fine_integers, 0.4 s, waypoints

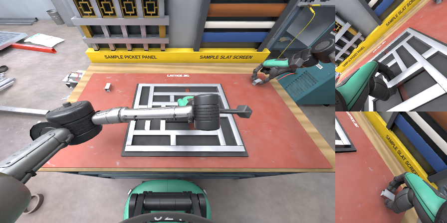R 657 -479 32, 0 1 -100, 89 45 0, 24, tips 15 27 124, 24 67 125, 7 66 125, -10 40 66, -21 39 60. L 423 -91 43, 0 2 -100, -100 0 0, 16, tips 14 -32 124, 23 -63 125, 6 -63 125, -10 -43 56, -22 -42 51. Base. Head 0 41. Camera 193 0 427, 56 0 -83, 0 -100 0
65716,-47889,3181,-16397,-26740,-68,2414,1476,2728,12428,2354,6694,12506,659,6591,12545,-957,4037,6565,-2128,3887,5955,42286,-9062,4266,-22180,22097,214,1564,1413,-3248,12370,2338,-6305,12459,573,-6318,12503,-988,-4292,5590,-2194,-4215,5066,0,0,0,-11,7179

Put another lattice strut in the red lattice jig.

65764,-47901,2813,-16410,-26742,-68,121,1632,4194,12105,2265,6007,12412,565,5881,12348,-957,4037,6265,-2078,3887,5705,42399,-9029,2939,-22187,22097,216,65,1418,-4242,12075,2282,-5858,12328,553,-5728,12280,-999,-4316,5586,-2158,-4217,5055,-11,-2,1,-2,7169
